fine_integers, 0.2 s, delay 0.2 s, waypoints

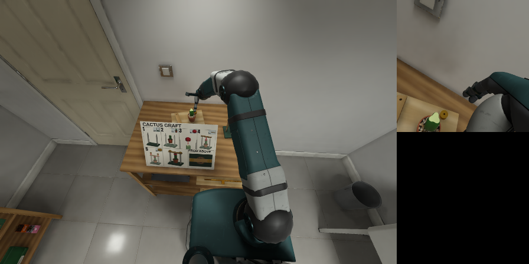R 700 233 210, -6 25 -97, 100 -4 -7, 96, tips 15 -12 123, 21 106 124, 4 106 125. Base. Head 3 56. Camera 11 177 925, 55 3 -83, 6 -100 0
69998,23275,21023,-21068,-20125,-1914,9600,1501,-1205,12306,2121,10570,12423,406,10638,12530,0,0,0,577,9835

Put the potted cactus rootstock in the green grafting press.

70404,23759,20200,-20698,-20819,-1547,8526,1501,-155,12407,2121,9520,12523,406,9538,12531,56,0,7,577,9835
